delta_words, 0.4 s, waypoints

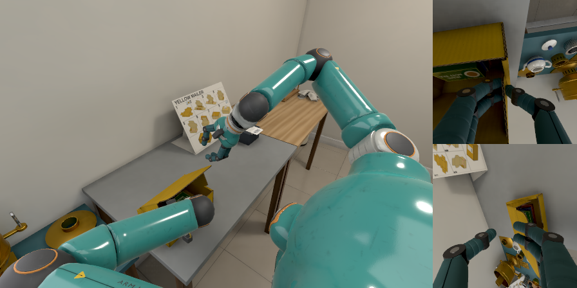R -19 393 584, -48 78 39, 47 61 -64, 28, tips 0 -23 145, 12 22 147, -12 22 146. L -170 567 455, -59 67 46, -70 -13 -71, 0, tips 0 7 143, 12 -9 146, -12 -6 144. Base. Camera 679, 1 54 84, 100 -2 0

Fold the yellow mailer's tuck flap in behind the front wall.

R left 20 up 5 near 41 tipaway 9 ccw 14 tipright 4 open 1t500500500i500500500m500499500 L left 1 down 3 tipnear 1t500476485i500527483m500514494 B500500500
